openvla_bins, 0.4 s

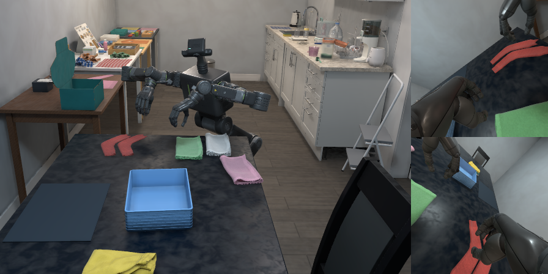R -318 -133 2204, -12 96 27, -22 24 -95, 26, tips 15 26 125, 21 67 125, 4 68 125, -13 68 121, -28 70 109. L -134 -66 2046, -12 96 27, 95 3 32, 27, tips 15 -26 124, 21 -68 125, 4 -68 125, -12 -69 122, -28 -70 109. Base. Camera 1632, 2 -93 -37

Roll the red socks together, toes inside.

128 128 128 128 128 128 69 128 128 128 128 128 128 128 128 128 128 128 128 128 128 128 128 128 128 128 128 128 74 128 128 128 128 128 128 128 128 128 128 128 128 128 128 128 156 95 134
